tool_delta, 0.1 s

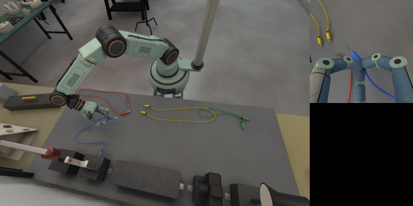R -327 674 346, 63 76 -11, -76 59 -26, 1, tips 0 -6 130, 9 3 133, -10 3 133. Base. Camera 753, -8 84 54, 100 9 0

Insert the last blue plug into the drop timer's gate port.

R510492508500516510502t500510492i480491483m520491483 B500500500
